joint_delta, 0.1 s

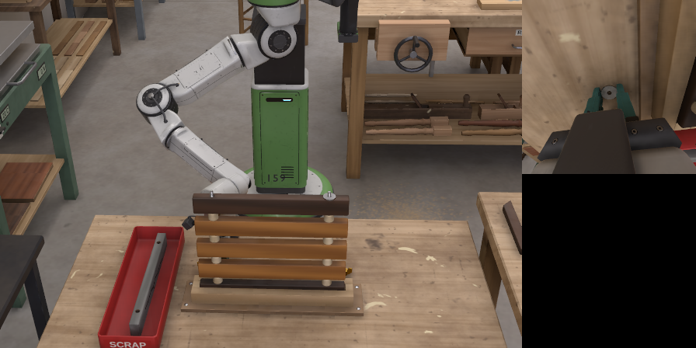R joints 72 69 -123 113 56 -71 -36, 725 -125 752, 0 0 -100, 100 0 0, 28. Torso joints 452. Base. Camera 2206 87 1967, -85 -6 -53, -6 100 -2

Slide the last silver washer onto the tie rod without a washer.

R502507506510506494502472 B500500500
